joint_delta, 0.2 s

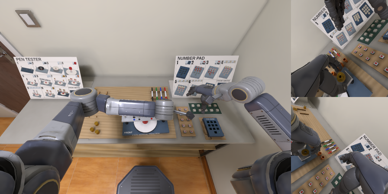R joints 80 67 -81 117 66 -72 11, 439 -259 210, 0 0 -100, 93 37 0, 96, tips 15 -12 123, 21 106 124, 4 106 125, -13 107 122, -28 104 102. L joints 0 67 -92 94 31 -82 80, 423 -117 125, 0 -1 -100, -96 29 0, 42, tips 15 -18 124, 24 -75 125, 6 -75 125, -10 -40 65, -22 -39 59. Torso joints 620. Base. Head 0 52. Camera 109 -2 674, 62 0 -79, 0 -100 0

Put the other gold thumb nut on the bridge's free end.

R498503503500503498502500t500500500i500500500 L525522503525523493492499t500500500i500500500m500500500r500500501l501500501 T498 B500500500
